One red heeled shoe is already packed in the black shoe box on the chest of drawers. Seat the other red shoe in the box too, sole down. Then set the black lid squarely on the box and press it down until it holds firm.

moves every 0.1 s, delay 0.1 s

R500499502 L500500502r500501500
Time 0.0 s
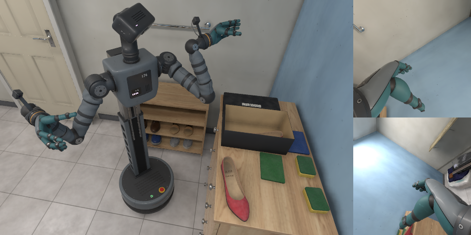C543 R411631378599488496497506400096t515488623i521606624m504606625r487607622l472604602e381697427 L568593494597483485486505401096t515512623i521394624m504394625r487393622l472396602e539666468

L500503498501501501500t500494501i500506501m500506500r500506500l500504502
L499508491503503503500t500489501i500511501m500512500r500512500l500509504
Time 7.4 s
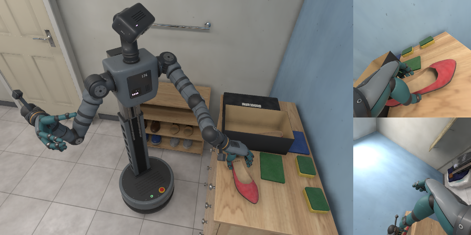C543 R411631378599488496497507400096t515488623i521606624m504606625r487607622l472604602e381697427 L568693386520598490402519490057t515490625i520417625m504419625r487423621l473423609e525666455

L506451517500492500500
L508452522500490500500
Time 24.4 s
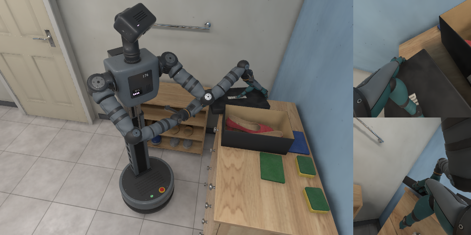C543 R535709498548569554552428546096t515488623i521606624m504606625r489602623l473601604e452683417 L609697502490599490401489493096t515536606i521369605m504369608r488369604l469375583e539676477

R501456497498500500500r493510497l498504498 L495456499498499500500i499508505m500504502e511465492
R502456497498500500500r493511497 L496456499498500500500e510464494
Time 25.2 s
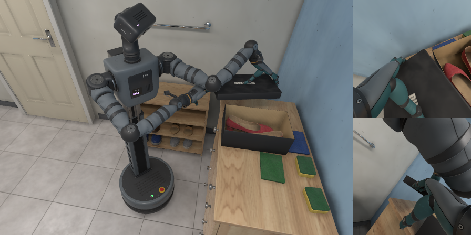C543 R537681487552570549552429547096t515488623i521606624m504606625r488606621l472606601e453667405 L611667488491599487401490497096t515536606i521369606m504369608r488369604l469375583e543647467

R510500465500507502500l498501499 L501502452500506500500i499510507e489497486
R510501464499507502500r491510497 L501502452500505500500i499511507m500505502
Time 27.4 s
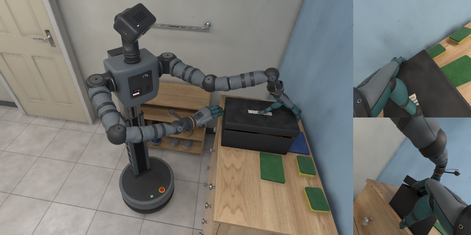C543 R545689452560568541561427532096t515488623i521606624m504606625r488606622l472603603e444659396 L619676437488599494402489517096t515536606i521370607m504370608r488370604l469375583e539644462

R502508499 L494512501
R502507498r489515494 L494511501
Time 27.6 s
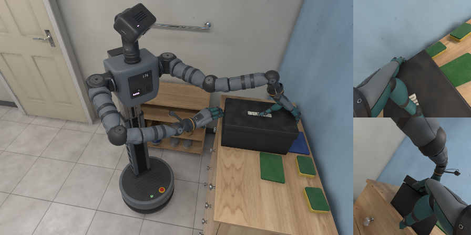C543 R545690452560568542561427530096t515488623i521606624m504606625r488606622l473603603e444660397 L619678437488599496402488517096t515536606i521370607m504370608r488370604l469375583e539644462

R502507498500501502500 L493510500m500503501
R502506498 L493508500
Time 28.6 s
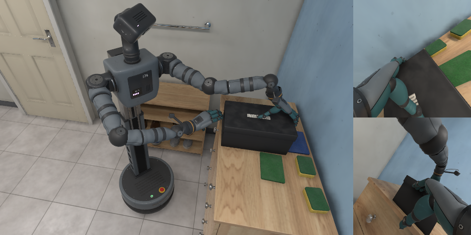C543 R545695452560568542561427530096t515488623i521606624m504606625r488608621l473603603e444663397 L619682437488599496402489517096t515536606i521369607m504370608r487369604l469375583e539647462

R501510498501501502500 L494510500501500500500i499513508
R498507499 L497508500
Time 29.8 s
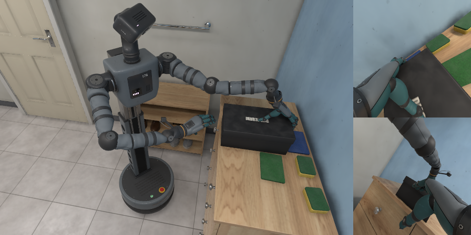C543 R535697448560568543562427529096t515488623i521606624m504606625r487608621l472603603e434665394 L621689439486599497402487516096t517538604i521375610m504370608r488369605l469375583e541649466

R496499499 L498515500i500497498
Lt496498503i500497499
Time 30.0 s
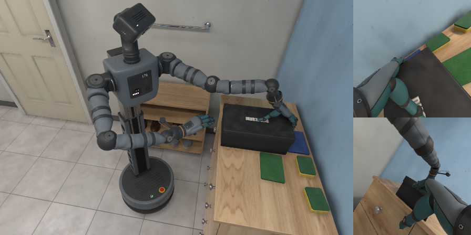C543 R534697447560568543562427529096t515488623i521606624m504606625r487607621l472603603e433664393 L621689439484599497402485516096t517538604i521373608m504370608r488369605l469375583e543648467

Lt495497503i500498499
L498513499
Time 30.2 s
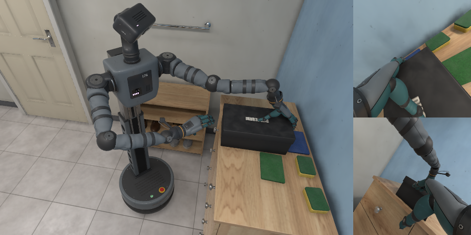C543 R534697447560568543562427529096t515488623i521606624m504606625r487607621l472603603e433664393 L621689439483598497403484515096t518538604i521371607m504370608r488369605l469375583e543647468

Lt494496504
Lt493496504
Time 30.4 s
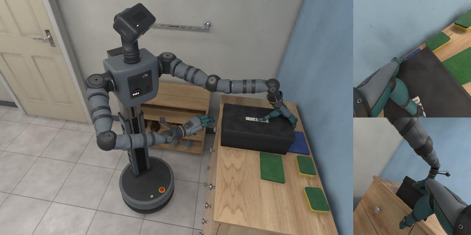C543 R534697447560568543562427529096t515488623i521606624m504606625r487607621l472603603e433664393 L621689439483598497403483515096t518538604i521370607m504370608r488369605l469375583e543647468

R498498499 L498509499
R495497494 L498501499
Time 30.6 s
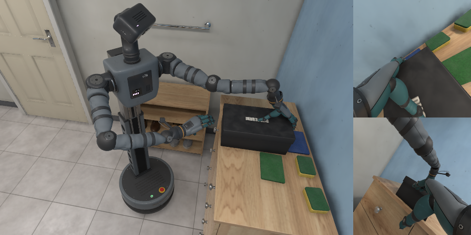C543 R534697447560568543562427529096t515488623i521606624m504606625r487607621l472603603e433664393 L621689439482598497403483515096t517538605i521370607m504370608r488369605l469375583e543647467

R492495488 L500488499t493495505
R490493482 L500473499t493496504
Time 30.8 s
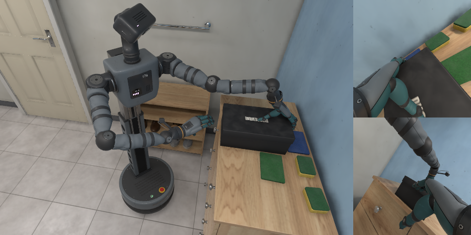C543 R533697445560568543562427529096t515488623i521606624m504606625r487607621l472603603e432663393 L621689439483599498403484516096t515537606i521370607m504370608r488369605l469375583e543648467

R487491477 L497460502t498498502
R484489473 L491455510t503502498e495481493
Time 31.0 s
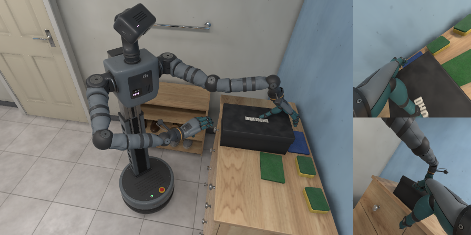C543 R531695441560568543562427529096t515488623i521606624m504606625r487607621l472603603e430660391 L621682439486599498402487516096t510533609i521370607m504370608r488369605l469375583e542646466

R484489473 L486458518t505503497e491485490
R486491476 L482464523
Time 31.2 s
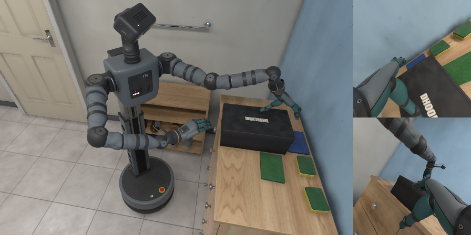C543 R528693434560568543562427529096t515488623i521606624m504606625r487607621l472603603e427654389 L619672442487599497402488517096t512534608i521370607m504370608r488369605l469375583e541642464

R490494481 L483471523
R493495487 L487479518
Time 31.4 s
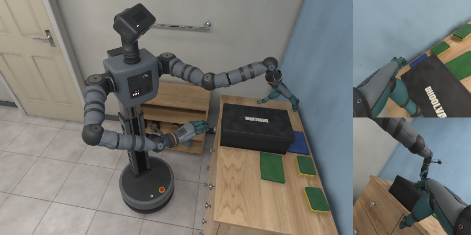C543 R525691429560568543562427529096t515488623i521606624m504606625r487607621l472603603e425650388 L616665446488599497402489517096t515536607i521370607m504370608r488369605l469375583e538640461

R495497492 L491487512
L495494506
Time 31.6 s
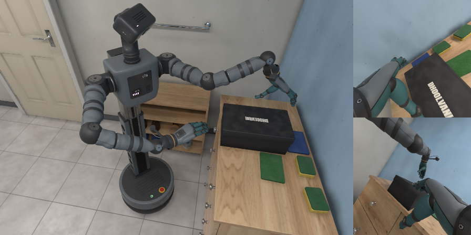C543 R524690427560568543562427529096t515488623i521606624m504606625r487607621l472603603e423647388 L614661450488599497402489517096t515536606i521370607m504370608r488369605l469375583e537639460

R498500499
hold
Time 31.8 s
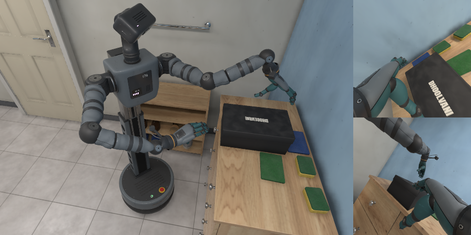C543 R524690426560568543562427529096t515488623i521606624m504606625r487607621l472603603e423647388 L613660450488599497402488517096t515536606i521370607m504370608r488369605l469375583e536639460

hold
hold
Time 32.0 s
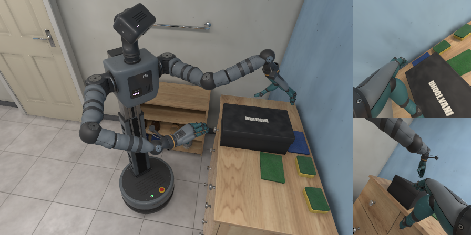C543 R524690426560568543562427529096t515488623i521606624m504606625r487607621l472603603e423647388 L613660450488599497402488517096t515536606i521370607m504370608r488369605l469375583e536639460

hold
hold
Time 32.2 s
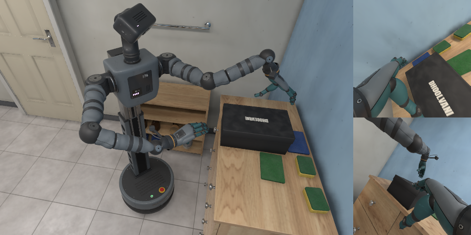C543 R524690426560568543562427529096t515488623i521606624m504606625r487607621l472603603e423647388 L613660450488599497402488517096t515536606i521370607m504370608r488369605l469375583e536639460

hold
hold
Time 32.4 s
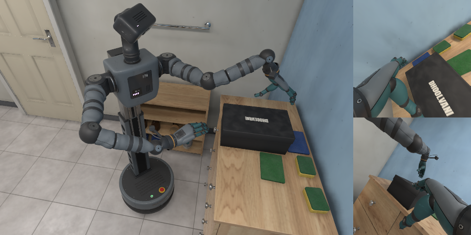C543 R524690426560568543562427529096t515488623i521606624m504606625r487607621l472603603e423647388 L613660450488599497402488517096t515536606i521370607m504370608r488369605l469375583e536639460

hold
hold
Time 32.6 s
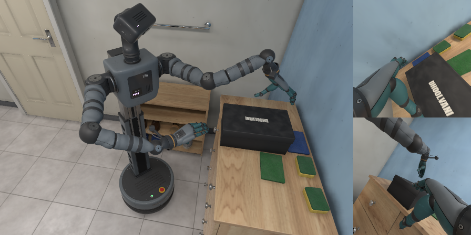C543 R524690426560568543562427529096t515488623i521606624m504606625r487607621l472603603e423647388 L613660450488599497402488517096t515536606i521370607m504370608r488369605l469375583e537639460

hold
hold
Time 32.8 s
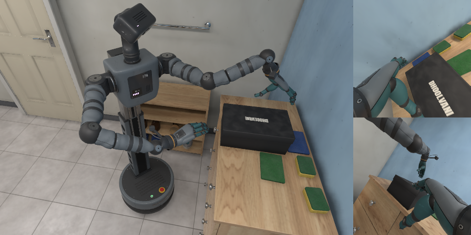C543 R524690426560568543562427529096t515488623i521606624m504606625r487607621l472603603e423647388 L613660450488599497402488517096t515536606i521370607m504370608r488369605l469375583e537639460

hold
hold
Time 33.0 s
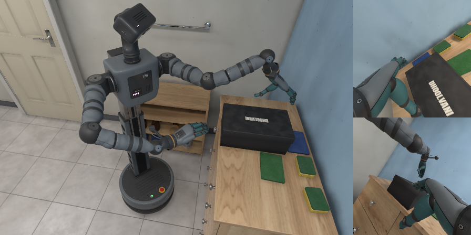C543 R524690426560568543562427529096t515488623i521606624m504606625r487607621l472603603e423647388 L613660450488599497402488517096t515536606i521370607m504370608r488369605l469375583e537639460

hold
hold
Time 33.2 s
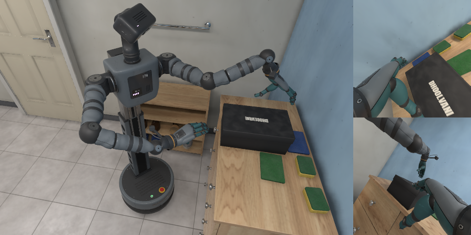C543 R524690426560568543562427529096t515488623i521606624m504606625r487607621l472603603e423647388 L613660450488599497402488517096t515536606i521370607m504370608r488369605l469375583e537639460

hold
hold
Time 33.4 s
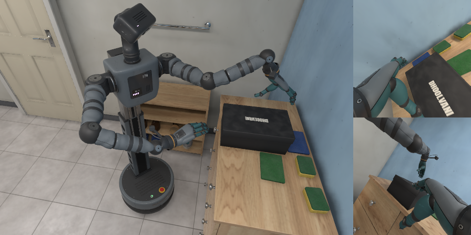C543 R524690426560568543562427529096t515488623i521606624m504606625r487607621l472603603e423647388 L613660450488599497402488517096t515536606i521370607m504370608r488369605l469375583e536639460

done
